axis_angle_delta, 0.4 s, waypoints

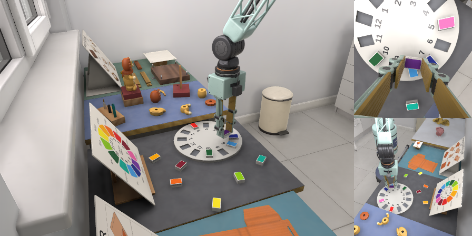R 425 -689 81, 0 1 -100, -94 -35 -1, 40. Base. Camera 854 113 664, -24 -83 -50, -95 30 -6

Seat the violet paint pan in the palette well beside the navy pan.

position: -4.8 -6.2 -0.7; rotation: -0.04 0.05 -1.00 8.4; gripper: 3.2
base: 0.0 0.0 0.0
